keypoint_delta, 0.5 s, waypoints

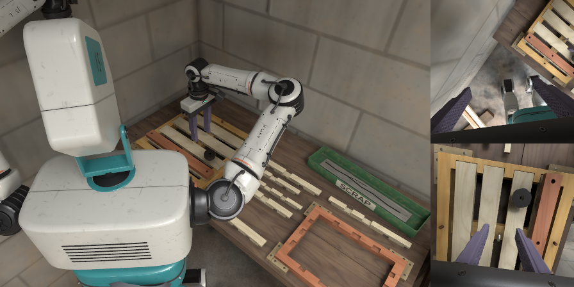R -58 765 860, 0 100 0, -67 0 -74, 54. L -392 493 790, 0 100 0, 100 0 4, 128. Base. Camera 858, -1 69 73, 100 1 0

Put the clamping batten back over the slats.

R419512452501500499501500499 L500500500 B500500500
